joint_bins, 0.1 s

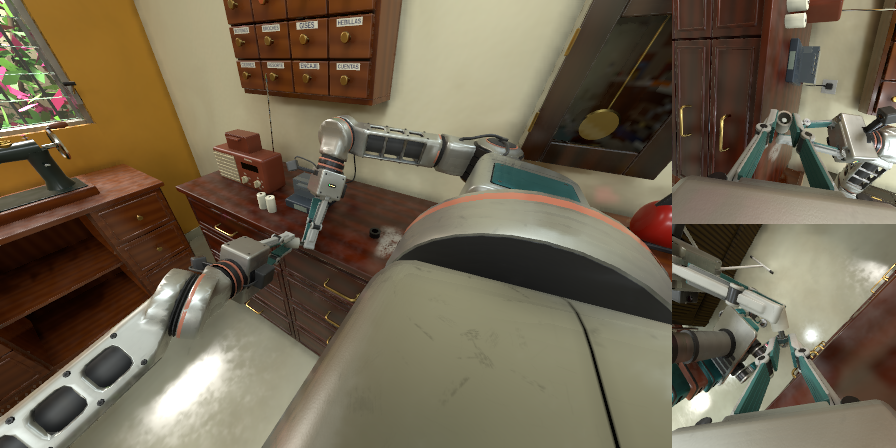R joints -22 89 40 116 -91 98 126, 436 -405 88, 3 50 -87, 76 -58 -30, 18. L joints 76 -7 -80 93 -154 45 -81, 468 -355 98, 21 -91 -36, -7 -38 92, 23. Torso joints 202. Camera 145 -74 461, 43 -68 -59, -84 -54 0

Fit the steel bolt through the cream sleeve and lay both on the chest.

128 128 128 128 128 128 128 0 128 128 128 128 127 128 128 0 128
